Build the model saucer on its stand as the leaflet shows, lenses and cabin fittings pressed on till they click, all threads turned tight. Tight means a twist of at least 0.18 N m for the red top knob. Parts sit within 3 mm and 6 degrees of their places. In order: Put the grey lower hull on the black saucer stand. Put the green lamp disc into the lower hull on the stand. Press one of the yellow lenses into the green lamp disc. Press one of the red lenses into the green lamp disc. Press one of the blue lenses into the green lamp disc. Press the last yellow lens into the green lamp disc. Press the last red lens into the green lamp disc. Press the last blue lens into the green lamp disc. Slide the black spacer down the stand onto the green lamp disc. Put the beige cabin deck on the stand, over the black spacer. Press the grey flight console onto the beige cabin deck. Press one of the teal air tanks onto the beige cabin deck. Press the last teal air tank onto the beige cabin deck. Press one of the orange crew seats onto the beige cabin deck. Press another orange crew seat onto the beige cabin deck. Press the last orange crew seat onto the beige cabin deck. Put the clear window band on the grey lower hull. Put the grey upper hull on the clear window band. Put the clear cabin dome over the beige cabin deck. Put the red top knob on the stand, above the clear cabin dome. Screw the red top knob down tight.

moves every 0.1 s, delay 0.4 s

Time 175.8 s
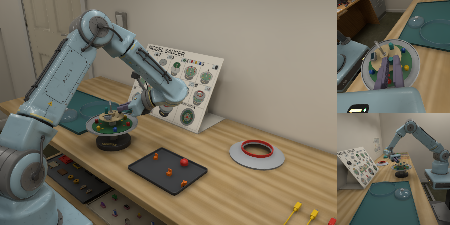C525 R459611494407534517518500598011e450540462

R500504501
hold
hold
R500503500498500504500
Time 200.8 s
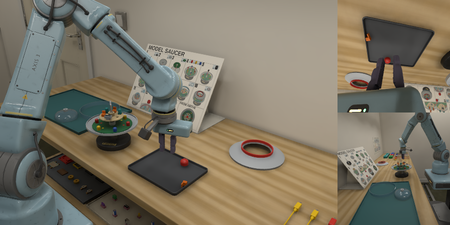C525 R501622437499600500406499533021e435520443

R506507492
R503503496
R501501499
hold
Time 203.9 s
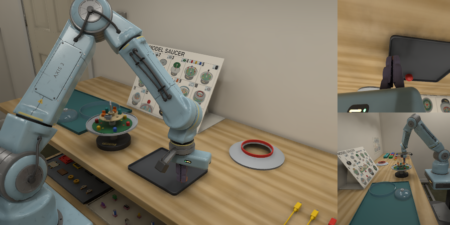C525 R511636424499600500407500538002e456529445

R494505510
R496503506
hold
R500500501
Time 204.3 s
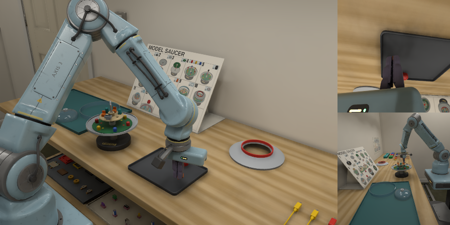C525 R509637428499600499407500538002e453529447

hold
hold
hold
R500503500
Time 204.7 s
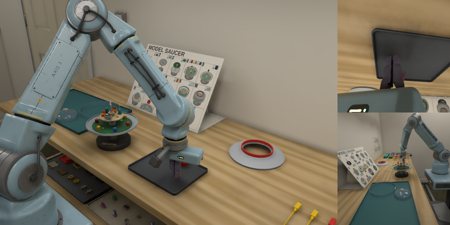C525 R507638431499600499407499538002e452529448

R500505500500501499500
R500506500
R500504500
R500502500
hold
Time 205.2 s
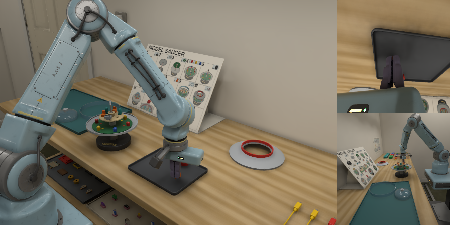C525 R507639431499600499407500538002e452530448

hold
hold
R500500500500500500511
hold
hold
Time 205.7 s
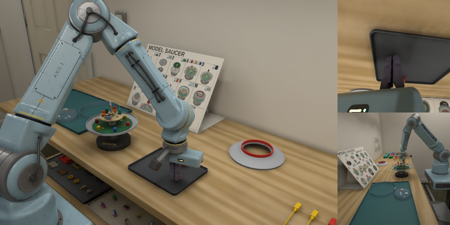C525 R507640431500600500408500538002e453530449

hold
hold
hold
R499495500
R499489501501500500505
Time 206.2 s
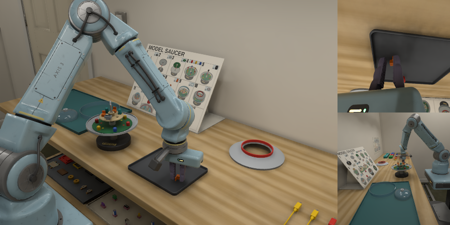C525 R507640431500600500408500538017e453530449

R499485501
R500486500e491495498
R500491500501499500500
R500496500503500499500
R500499500506500497500
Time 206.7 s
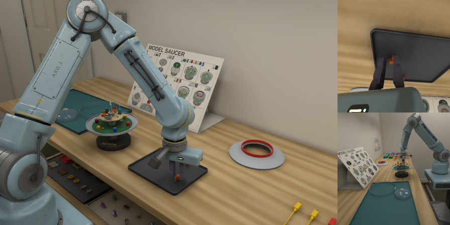C525 R507638431500600500408500538018e452529448

R499500501509500496500
R499500501508500497500
R500500500506500497500
R500500500504500498500
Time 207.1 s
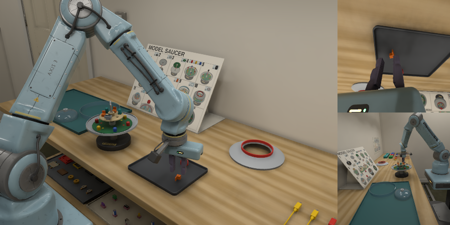C525 R507634432501600502408500538022e449527446

R500500500
R500500501501500500500
hold
hold
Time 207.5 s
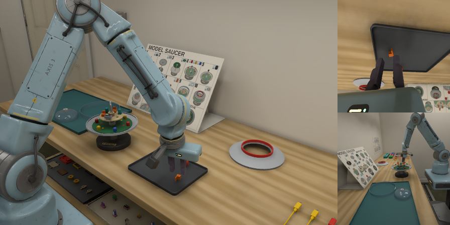C525 R507634432506599513407500538022e450523439

hold
hold
R501506500
R501512501
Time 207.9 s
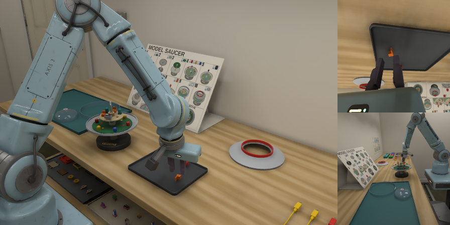C525 R506634432506599516407500538022e450522437

R502516503
R502516503500499500500
R502513502
R502507500
hold
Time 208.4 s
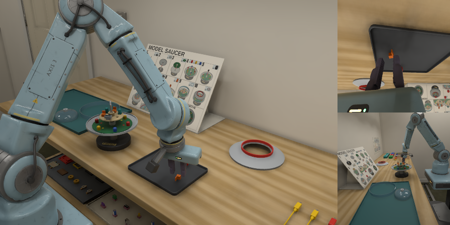C525 R507636432506599515407500538022e452524438

hold
R500500500500500500478
hold
hold
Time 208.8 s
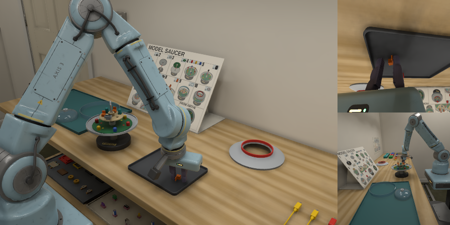C525 R508642433506599516407500537022e457527440

hold
hold
hold
hold
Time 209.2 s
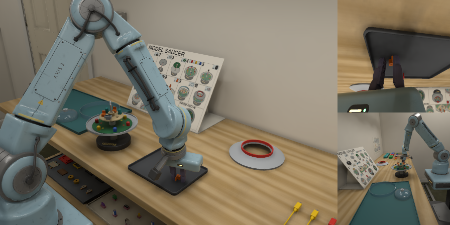C525 R508642433506599516407500537012e457527440

hold
R500494500
R500488500
R499485501500501500500e488494501
R498487502498502501500
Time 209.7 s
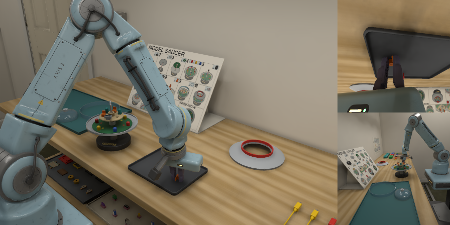C525 R508642433506599516407500537011e457527440

R494489506495505503500
R490491510491509505500
R485489515487513508500
R481486518483516510500
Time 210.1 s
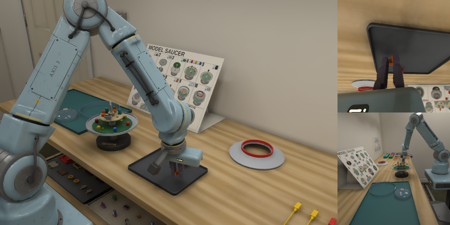C525 R507637433506599515407500538011e454525439

R476486522481518513500e471523544
R473486526481520516500e478526540
R473486527482521518500e488524530
R472486527483521519500e498520521
